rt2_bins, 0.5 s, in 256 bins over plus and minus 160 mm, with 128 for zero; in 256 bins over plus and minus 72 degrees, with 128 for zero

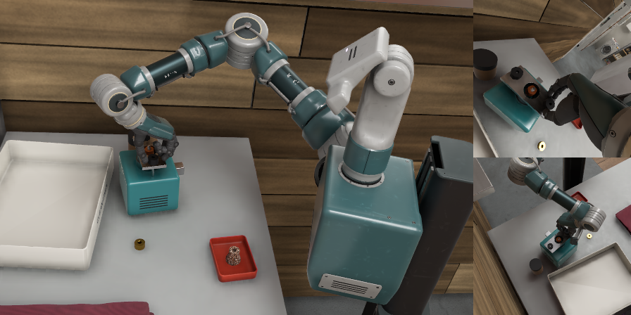R 493 -215 171, 0 1 -100, -74 -67 -1, 30, tips 15 24 124, 24 69 125, 7 70 125, -10 41 66, -21 39 59. Base. Camera 183 781 953, 9 -80 -59, -98 -19 11

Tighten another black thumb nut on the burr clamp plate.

0 129 127 127 129 126 231 174 128 128 128 128 128 128 128 128 128 128 128 128 128 128 128 128 128 128
